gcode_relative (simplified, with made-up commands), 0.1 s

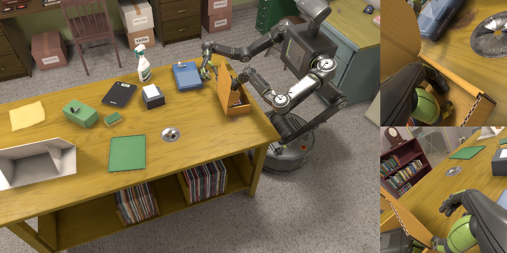R 563 -152 886, -30 80 -51, 93 36 1, 46, tips 15 18 124, 24 79 125, 6 79 125, -10 41 65, -22 39 59. L 470 -69 776, 1 2 -100, -85 52 0, 18, tips 16 -33 122, 23 -65 123, 6 -67 124, -10 -40 64, -21 -39 58. Base. Camera 1121 1221 2125, -18 -62 -76, -95 31 -3

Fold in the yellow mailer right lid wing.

T1 G91 G1 X0.0 Y0.0 Z0.0 A0.0 B0.0 C0.0 S34.2
T1 M100 (thumb) 0.3 7.6 -1.4
T1 M100 (index) 0.0 -5.0 -1.0
T1 M100 (middle) -0.1 -4.2 -1.3
T1 M100 (ring) 0.0 0.0 -2.2
T1 M100 (little) -0.1 1.0 -2.1
T2 G91 G1 X0.0 Y0.0 Z0.0 A0.0 B0.0 C0.0 S36.0
T2 M100 (thumb) -0.4 2.1 1.1
T2 M100 (index) 0.0 -1.9 1.2
T2 M100 (ring) 0.1 0.1 0.9
T2 M100 (little) -0.2 0.0 1.1
